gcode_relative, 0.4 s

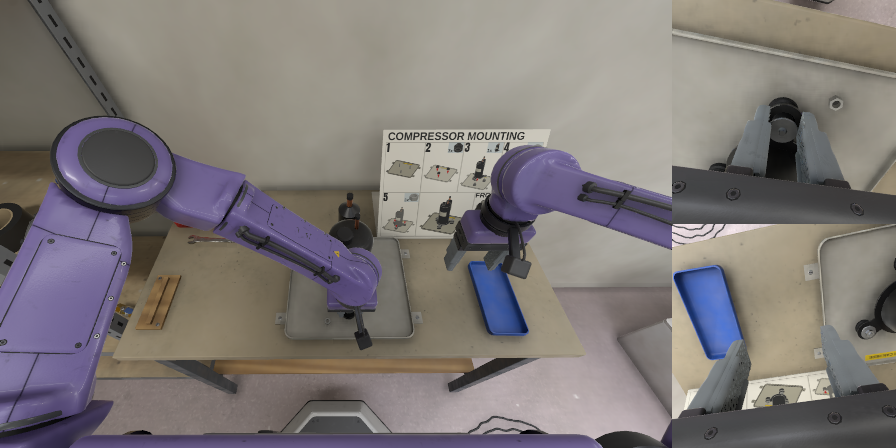R 391 -252 212, 0 0 -100, -1 100 0, 66. L 363 -31 45, 11 0 -99, -1 100 0, 27. Base. Head 0 52. Camera 125 0 666, 62 0 -79, 0 -100 0

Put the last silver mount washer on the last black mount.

T2 G91 G1 X0.2 Y-0.1 Z-4.8 A0.0 B0.0 C0.0 S22.3
